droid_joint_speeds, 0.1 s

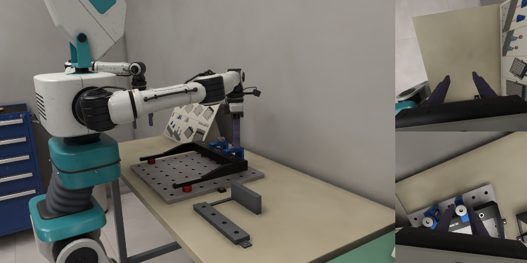R joints 96 16 -94 58 -84 90 -105, 589 -123 963, 0 0 -100, -54 -84 0, 43. L joints 129 68 -123 117 -76 88 132, 388 325 996, 0 0 -100, 100 -5 0, 69. Torso joints 362. Base. Camera -185 -1121 1337, 50 83 -24, 85 -53 -5

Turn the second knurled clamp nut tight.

[-0.04, 0.01, 0.08, -0.01, -0.05, 0.03, -2.10, 0.66, 0.00, 0.00, 0.00, 0.00, 0.00, 0.00, 0.00, 0.46, 0.000, 0.000, 0.000, 0.00]
